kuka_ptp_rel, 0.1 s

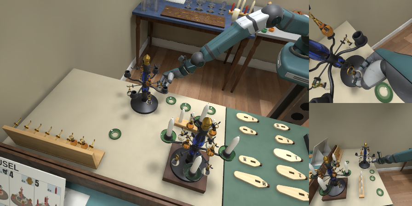R joints -40 67 66 0 99, 653 536 98, 12 87 -47, 78 -37 -50, 13, tips 15 27 124, 15 64 125, 6 45 62. Torso joints 651. Base. Camera 382 1228 785, 27 -62 -73, -88 -47 8

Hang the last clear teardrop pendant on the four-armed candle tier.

GRIP(13.3)
SET_thumb({thumb_x 0.0, thumb_y -3.0, thumb_z 0.5})
SET_index({index_x -0.5, index_y 3.0, index_z 0.5})
